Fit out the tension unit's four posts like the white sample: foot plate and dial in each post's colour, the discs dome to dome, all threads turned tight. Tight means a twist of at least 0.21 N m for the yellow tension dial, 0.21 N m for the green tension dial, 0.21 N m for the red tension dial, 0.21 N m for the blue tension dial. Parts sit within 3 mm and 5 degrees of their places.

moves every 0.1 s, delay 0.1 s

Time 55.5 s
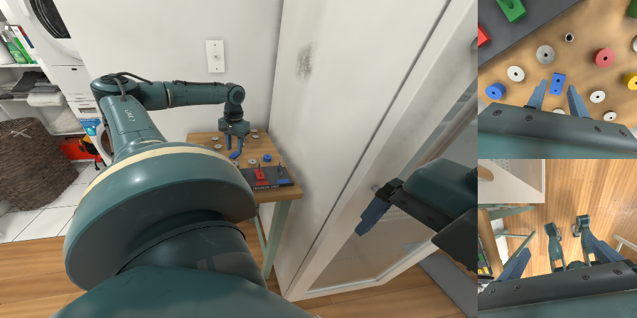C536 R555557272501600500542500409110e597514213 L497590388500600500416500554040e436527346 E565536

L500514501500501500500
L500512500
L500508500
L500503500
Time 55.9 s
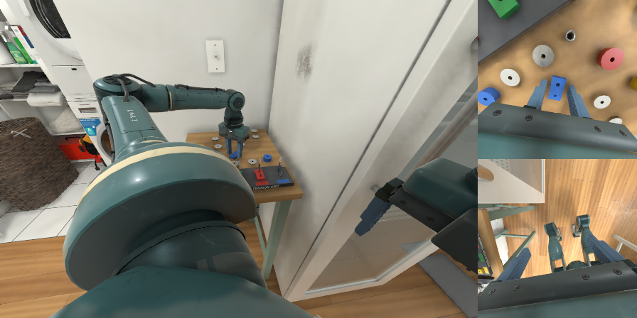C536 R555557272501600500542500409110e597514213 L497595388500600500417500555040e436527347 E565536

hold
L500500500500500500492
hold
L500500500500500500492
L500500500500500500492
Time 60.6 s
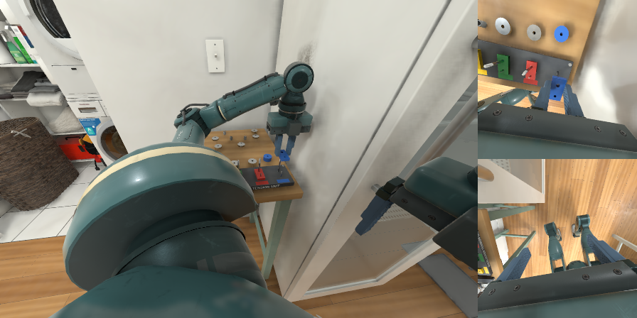C536 R555557272501600500542500409110e597514213 L537573358500600501599500514025e469550363 E565536

hold
L500502500
L500504500
L500505500500501500500e495495500
L500504500
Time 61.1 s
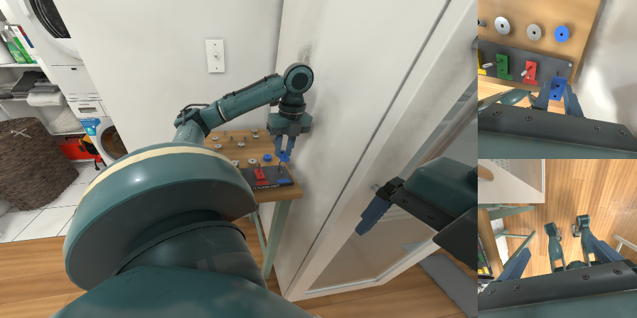C536 R555557272501600500542500409110e597514213 L537574358500600501599500515025e468550362 E565536

L500503500
L500504500
L500505500
L500505500
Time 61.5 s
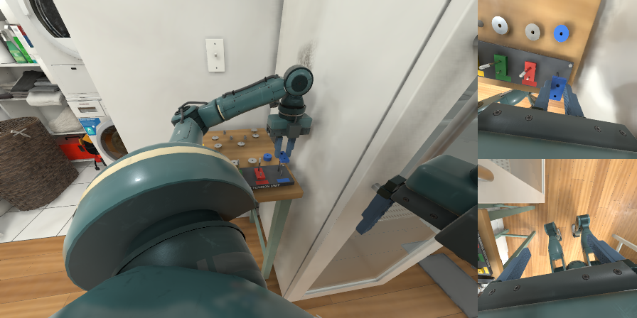C536 R551556267501600500542500409110e594514207 L534575353500600501599500514025e464548357 E565536

L500503500
hold
hold
L500506500
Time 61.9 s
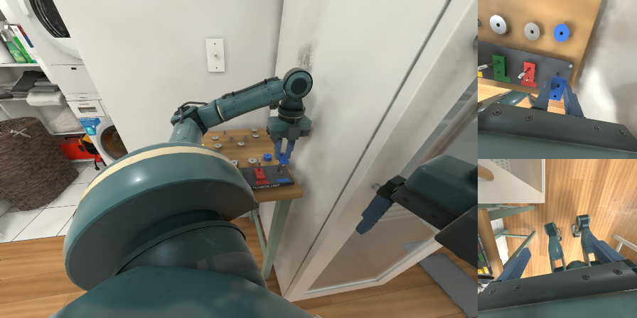C536 R551556267501600500542500409110e594514207 L534576353500600501599500514025e464548357 E565536

L500512500
L500518500
L500520500
L500518501
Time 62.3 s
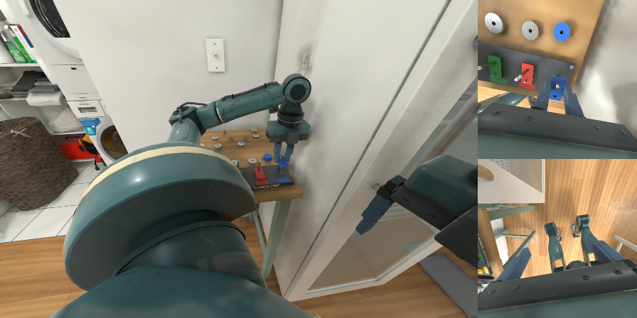C536 R551556267501600500542500409110e594514207 L534580353500600500599500514025e462548357 E565536

L500512501
L500506500
hold
hold
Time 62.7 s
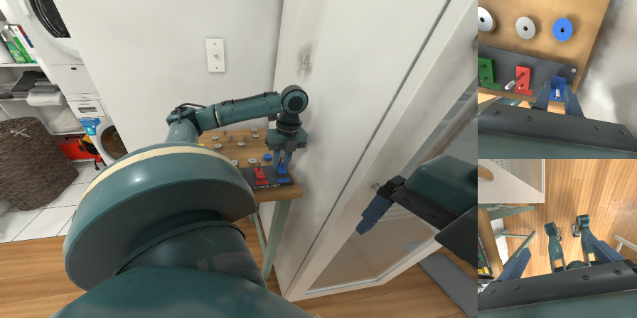C536 R551556267501600500542500409110e594514207 L534586353500600500599500513025e461548356 E565536

hold
L500505501
L500510500
L500512501
L500509501
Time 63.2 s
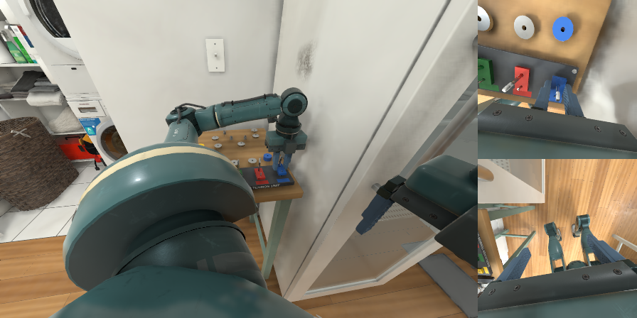C536 R551556267501600500542500409110e594514207 L534588353500600500599500513025e460548356 E565536

L500505501
hold
hold
L500501500500500500512
hold
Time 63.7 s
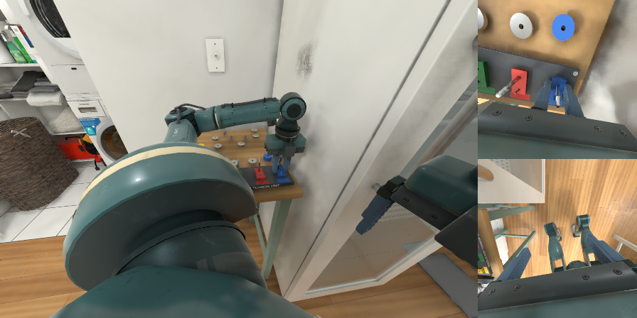C536 R551556267501600500542500409110e594514207 L534590353500600500599500513025e460549356 E565536

hold
hold
L500500500
hold
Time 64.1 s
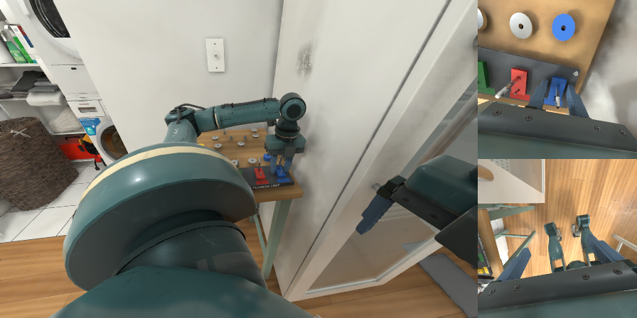C536 R551556267501600500542500409110e594514207 L534590353500600500599500513037e460548356 E565536

hold
L500490500
L500479500
L500467500
L499461502501500500500
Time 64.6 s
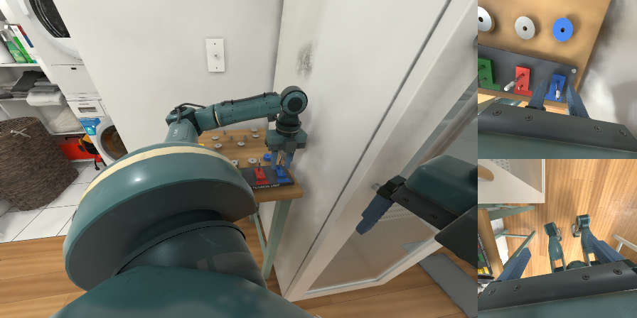C536 R551556267501600500542500409110e594514207 L534585353500600500599500513037e460548356 E565536

L497465511
L495476523502500501508
L493490536502500501500
L492499546502500500500
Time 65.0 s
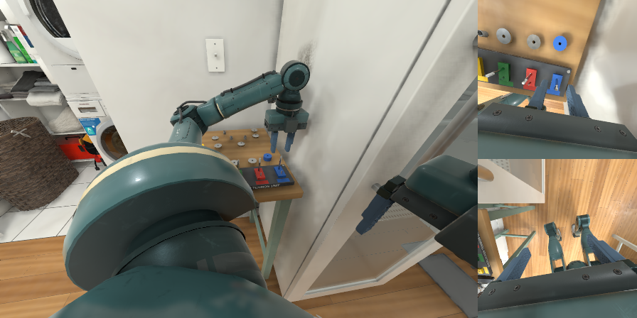C536 R551556267501600500542500409110e594514207 L532572360499600502599500513042e464548357 E565536

L490505551503499500500
L490508552504500501500
L490509552504500501500
L490509552503500500500
